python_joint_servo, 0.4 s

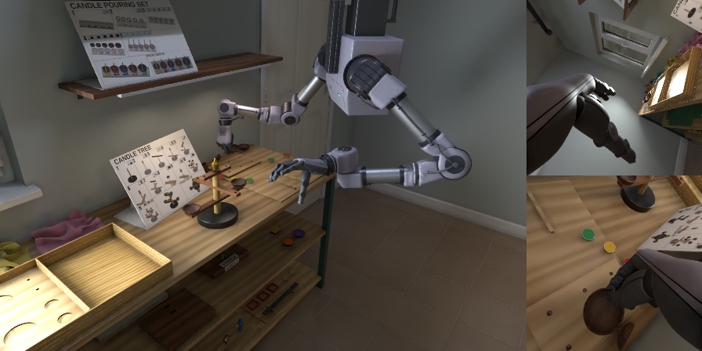R joints 21 23 78 36 -101 -72, 462 -430 114, -21 -36 -91, 28 87 -40, 0, tips 14 42 124, 21 53 126, 5 52 124, -12 42 56, -28 40 51. L joints -51 28 135 -74 -40 68, 314 365 309, 59 53 -61, -77 13 -62, 96, tips 15 12 123, 26 -105 124, 5 -106 125, -16 -106 122, -40 -102 103. Torso joints 561. Base. Camera 493 1360 851, -10 -89 -44, -99 10 1
right.servo_j([0.371, 0.406, 1.364, 0.630, -1.763, -1.253])
right.gripper.move(0.000)
right.move_thumb(0.014, 0.042, 0.124)
right.move_index(0.021, 0.053, 0.126)
right.move_middle(0.005, 0.052, 0.124)
right.move_ring(-0.012, 0.042, 0.056)
right.move_little(-0.028, 0.040, 0.051)
left.servo_j([-0.896, 0.485, 2.349, -1.300, -0.691, 1.187])
left.gripper.move(0.096)
left.move_thumb(0.015, 0.012, 0.123)
left.move_index(0.026, -0.105, 0.124)
left.move_middle(0.005, -0.106, 0.125)
left.move_ring(-0.016, -0.106, 0.122)
left.move_little(-0.040, -0.102, 0.103)
torso.move(0.561)
base.move(0.000, 0.000, 0.000)

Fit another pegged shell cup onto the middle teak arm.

right.servo_j([0.456, 0.209, 1.399, 0.472, -1.828, -1.072])
right.move_thumb(0.019, 0.072, 0.109)
right.move_index(0.019, 0.034, 0.117)
right.move_middle(0.005, 0.040, 0.117)
right.move_ring(-0.012, 0.042, 0.057)
right.move_little(-0.027, 0.040, 0.051)
left.servo_j([-0.897, 0.486, 2.350, -1.300, -0.691, 1.189])
